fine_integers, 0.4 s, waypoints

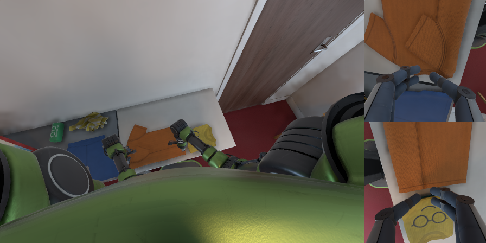R 299 -23 100, 16 2 -99, 98 14 16, 18, tips 0 -17 143, 12 18 145, -12 18 145. L 256 334 101, 16 2 -99, -98 -14 -16, 18, tips 0 17 143, 12 -18 145, -12 -19 145. Base. Camera 87 -6 1045, 36 -4 -93, -12 -99 0
29868,-2260,10028,19813,22957,1817,1776,0,-1715,14331,1152,1780,14485,-1152,1762,14493,25642,33434,10063,-22833,19729,-1578,1781,0,1672,14288,1152,-1770,14480,-1151,-1869,14465,0,0,0

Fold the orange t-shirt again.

40024,-987,9088,20362,23489,468,2758,0,-2328,14574,1151,2186,14628,-1151,2168,14636,41575,32185,9084,-23514,20278,-509,2715,0,2284,14509,1151,-2178,14624,-1151,-2191,14608,6,2,1
